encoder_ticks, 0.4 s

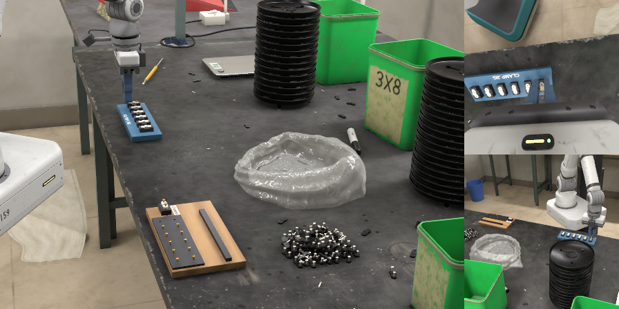R joints -73 23 116 0 42 39, 198 440 805, 0 0 -100, -56 83 -1, 9. Torso joints 356. Camera 919 -1003 1385, -27 87 -42, 95 31 3
1221,2305,3366,2044,2523,2493,9,356

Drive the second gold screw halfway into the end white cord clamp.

1229,2304,3369,2043,2522,1917,10,356
